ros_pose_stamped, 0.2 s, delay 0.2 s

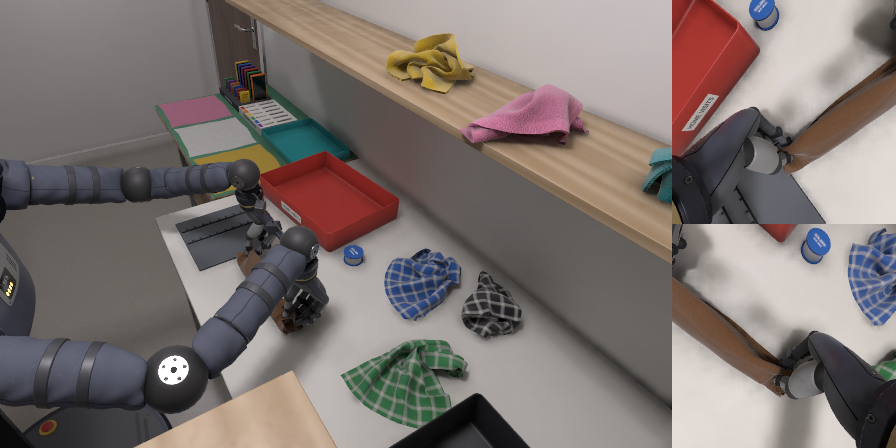R 612 -143 826, -52 -5 -85, 83 22 -52, 0, tips 17 36 124, 21 51 126, 8 50 126, -13 47 121, -27 49 109. L 590 85 827, -52 -5 -85, -86 0 52, 0, tips 13 -36 125, 24 -48 125, 6 -51 125, -10 -43 56, -22 -42 51. Base. Camera 429 -760 1588, 33 71 -62, 91 -42 1
right_pose: {position: {x: 0.6123, y: -0.1433, z: 0.8263}, orientation: {x: -0.595, y: -0.756, z: 0.189, w: 0.196}}
right_gripper: {position: 0.0001}
right_thumb: {thumb_x: 0.0169, thumb_y: 0.0359, thumb_z: 0.1245}
right_index: {index_x: 0.0211, index_y: 0.0515, index_z: 0.1258}
right_middle: {middle_x: 0.0082, middle_y: 0.0504, middle_z: 0.1256}
right_ring: {ring_x: -0.0126, ring_y: 0.0466, ring_z: 0.1212}
right_little: {little_x: -0.0273, little_y: 0.0492, little_z: 0.1088}
left_pose: {position: {x: 0.5904, y: 0.0846, z: 0.8270}, orientation: {x: 0.685, y: -0.677, z: -0.171, w: 0.208}}
left_gripper: {position: 0.0000}
left_thumb: {thumb_x: 0.0133, thumb_y: -0.0359, thumb_z: 0.1247}
left_index: {index_x: 0.0243, index_y: -0.0481, index_z: 0.1251}
left_middle: {middle_x: 0.0065, middle_y: -0.0514, middle_z: 0.1251}
left_ring: {ring_x: -0.0101, ring_y: -0.0433, ring_z: 0.0558}
left_little: {little_x: -0.0217, little_y: -0.0418, little_z: 0.0512}
base: {forward: 0.0000, left: 0.0000, turn_left: 0.000}

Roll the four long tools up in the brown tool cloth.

right_pose: {position: {x: 0.6161, y: -0.1426, z: 0.8241}, orientation: {x: -0.592, y: -0.751, z: 0.203, w: 0.208}}
right_gripper: {position: 0.0000}
right_thumb: {thumb_x: 0.0201, thumb_y: 0.0744, thumb_z: 0.1041}
right_index: {index_x: 0.0189, index_y: 0.0296, index_z: 0.1149}
right_middle: {middle_x: 0.0054, middle_y: 0.0389, middle_z: 0.1193}
right_ring: {ring_x: -0.0126, ring_y: 0.0464, ring_z: 0.1211}
right_little: {little_x: -0.0272, little_y: 0.0492, little_z: 0.1088}
left_pose: {position: {x: 0.5954, y: 0.0857, z: 0.8239}, orientation: {x: 0.681, y: -0.673, z: -0.184, w: 0.224}}
left_thumb: {thumb_x: 0.0203, thumb_y: -0.0755, thumb_z: 0.1042}
left_index: {index_x: 0.0174, index_y: -0.0304, index_z: 0.1164}
left_middle: {middle_x: 0.0043, middle_y: -0.0340, middle_z: 0.1146}
left_ring: {ring_x: -0.0102, ring_y: -0.0436, ring_z: 0.0556}
left_little: {little_x: -0.0213, little_y: -0.0418, little_z: 0.0512}
